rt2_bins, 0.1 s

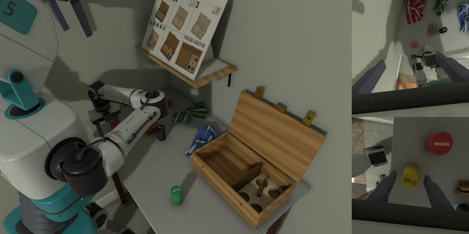R 354 93 58, -1 0 -100, 94 -34 0, 70. L 404 180 528, 17 0 -98, 0 -100 0, 128. Base. Camera -99 -637 818, 61 46 -64, 57 -82 -5

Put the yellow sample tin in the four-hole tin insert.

0 128 128 128 128 128 128 128 128 128 128 128 128 128 0 128 128 128
